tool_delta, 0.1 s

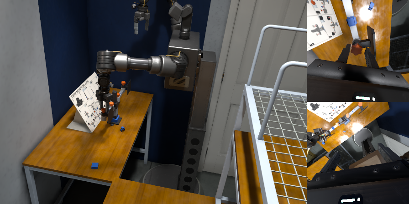R -37 532 1822, 0 100 0, 53 0 85, 110. L -244 983 1563, 0 100 0, 78 0 -63, 42. Base. Camera 2013, 4 50 86, 100 -7 0

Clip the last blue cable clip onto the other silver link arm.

R500500500 L502506464502501495492 B500500500
